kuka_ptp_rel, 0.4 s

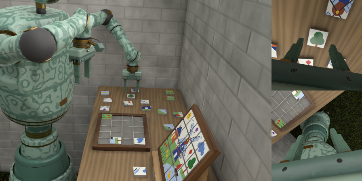R joints 115 29 -84 131 147 -111 139, 302 -83 1103, 0 -1 -100, 0 -100 1, 60. L joints 15 95 -47 115 94 -62 155, 297 475 829, -1 -1 -100, 93 36 -1, 60. Torso joints 330. Base. Camera 825 -970 1504, -30 87 -40, 94 35 5

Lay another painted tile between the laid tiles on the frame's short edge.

L: PTP_REL {A1 -0.17, A2 0.34, A3 -0.45, A4 -0.24, A5 -0.22, A6 1.16, A7 -0.17}
